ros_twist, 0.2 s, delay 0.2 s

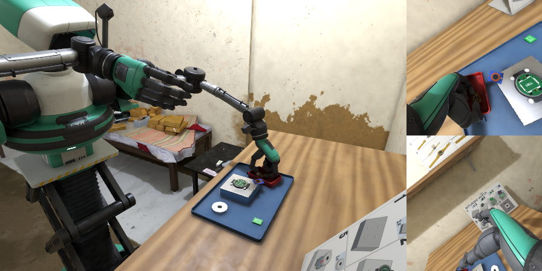R 450 116 399, 43 83 -35, 88 -48 -6, 96, tips 15 -12 123, 21 106 124, 4 106 125, -13 107 122, -28 104 102. L 491 447 13, -22 -19 -96, -96 -16 25, 11, tips 18 -27 106, 18 -63 109, 6 -44 67, -10 -41 59, -22 -41 54. Base. Camera 851 -250 502, -62 68 -39, 75 66 -3

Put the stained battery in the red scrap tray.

right_twist: {linear: {x: 0.000, y: 0.000, z: 0.000}, angular: {x: 0.00, y: 0.00, z: 0.00}}
right_gripper: {position: 0.096}
right_thumb: {thumb_x: 0.000, thumb_y: 0.000, thumb_z: 0.000}
right_index: {index_x: 0.000, index_y: 0.000, index_z: 0.000}
right_middle: {middle_x: 0.000, middle_y: 0.000, middle_z: 0.000}
right_ring: {ring_x: 0.000, ring_y: 0.000, ring_z: 0.000}
right_little: {little_x: 0.000, little_y: 0.000, little_z: 0.000}
left_twist: {linear: {x: 0.000, y: 0.000, z: 0.000}, angular: {x: 0.00, y: 0.00, z: 0.00}}
left_gripper: {position: 0.014}
left_thumb: {thumb_x: 0.000, thumb_y: 0.012, thumb_z: 0.001}
left_index: {index_x: 0.000, index_y: -0.005, index_z: 0.000}
left_middle: {middle_x: 0.000, middle_y: 0.000, middle_z: 0.000}
left_ring: {ring_x: 0.000, ring_y: 0.000, ring_z: 0.000}
left_little: {little_x: 0.000, little_y: 0.000, little_z: 0.000}
cmd_vel: {linear: {x: 0.000, y: 0.000}, angular: {z: 0.00}}
